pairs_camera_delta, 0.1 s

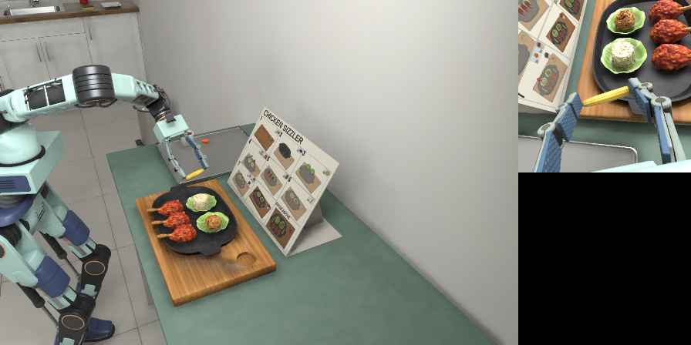R -220 -14 1361, 50 86 -11, -75 37 -56, 74. Base. Camera 807, -1 -85 -53

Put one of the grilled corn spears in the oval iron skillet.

position x=-23 y=+33 z=-27 rotation rx=+0.2 ry=+10.8 rz=+7.3 grip=-5 | base forward=+0 left=+0 turn_left=+0.0
